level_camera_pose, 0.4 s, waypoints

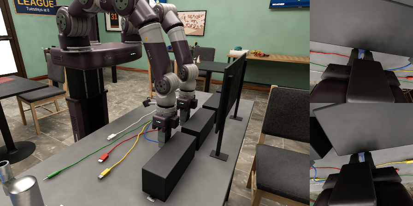R 39 392 575, -1 100 0, -52 0 -86, 20. L 136 393 738, 0 100 0, -51 0 -86, 20. Base. Camera 439, 0 38 93, 100 -1 0
R510598394499600500448500414020 L534598434500600500449500414020 B500500500

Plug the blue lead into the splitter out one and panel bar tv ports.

R512598392500600500448500414000 L536598433500600499449500414000
